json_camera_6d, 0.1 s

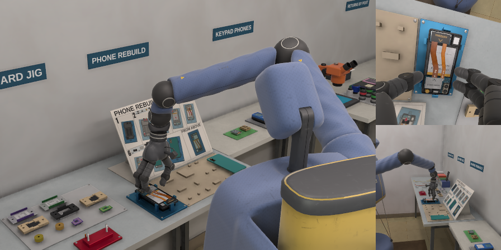R -119 217 1707, -9 95 31, -64 18 -74, 62, tips 0 -43 169, 15 42 171, -15 42 171. Base. Camera 935, 1 -92 -40
{"arm": {"position": [-0.119, 0.217, 1.707], "rotation": [0.760, 0.268, -0.592, -0.644, 0.183, -0.743], "gripper": 0.062, "thumb": [0.000, -0.043, 0.169], "index": [0.015, 0.042, 0.171], "middle": [-0.015, 0.042, 0.171]}, "base": [0.000, 0.000, 0.000]}

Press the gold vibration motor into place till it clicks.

{"arm": {"position": [-0.119, 0.217, 1.708], "rotation": [0.761, 0.263, -0.593, -0.643, 0.182, -0.744], "gripper": 0.062, "thumb": [0.000, -0.042, 0.169], "index": [0.015, 0.041, 0.170], "middle": [-0.015, 0.042, 0.170]}, "base": [0.000, 0.000, 0.000]}
